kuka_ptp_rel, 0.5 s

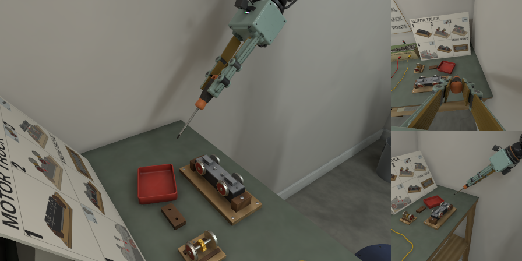R joints 65 40 119 91 40 46, 551 -595 188, 70 2 -71, -17 -97 -19, 32. Torso joints 218. Camera 977 -65 477, -48 -69 -54, -82 57 0

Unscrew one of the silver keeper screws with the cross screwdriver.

PTP_REL {A1 -6.41, A2 -4.04, A3 -6.77, A4 -29.68, A5 -9.17, A6 40.74}
GRIP(22.4)
